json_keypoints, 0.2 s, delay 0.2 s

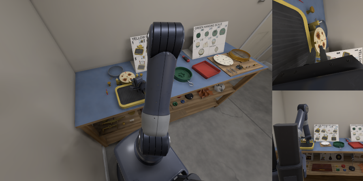R 485 -139 87, 88 5 -46, 46 3 89, 16. Base. Camera 5 115 675, 53 -31 -79, -51 -86 0
{"arm": {"points": [378.5, -145.1, 142.5, 476.2, -139.9, 70.9, 492.9, -138.7, 102.6]}, "base": [0.0, 0.0, 0.000]}

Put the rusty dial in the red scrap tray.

{"arm": {"points": [401.2, -145.7, 126.2, 499.1, -140.7, 54.7, 515.7, -139.5, 86.4]}}
